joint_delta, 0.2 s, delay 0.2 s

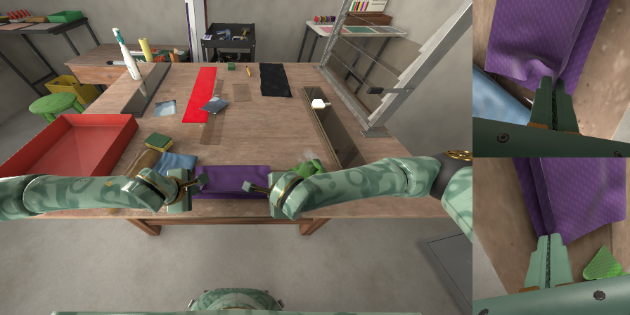R joints 82 35 -100 132 72 -110 46, 423 -111 27, 46 0 -89, 89 0 46, 2. L joints 74 49 -91 134 59 -88 29, 436 133 28, 47 -19 -86, -88 -9 -46, 2. Torso joints 247. Base. Head 0 50. Camera 182 0 497, 64 0 -77, 0 -100 0

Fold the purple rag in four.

R502499501502507494509516 L499504502506494503502516 B500500500
